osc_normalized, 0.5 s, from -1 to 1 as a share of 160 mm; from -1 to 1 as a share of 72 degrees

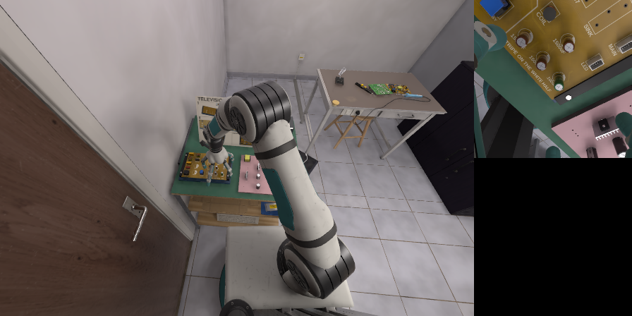R 518 273 104, -5 -1 -100, -9 -100 2, 136, tips 0 -74 147, 113 -36 129, 45 62 147, -45 62 147, -112 -36 130. Base. Camera 15 188 896, 58 -1 -82, -2 -100 0

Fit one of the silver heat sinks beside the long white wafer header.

[-0.022, -0.408, -0.009, 0.010, 0.039, 0.000, -0.29, 0.000, 0.062, 0.001, 0.000, 0.000, 0.000, -0.067, -0.088, 0.000, 0.063, -0.084, 0.000, 0.000, 0.000, 0.000, 0.000, 0.000, 0.000]
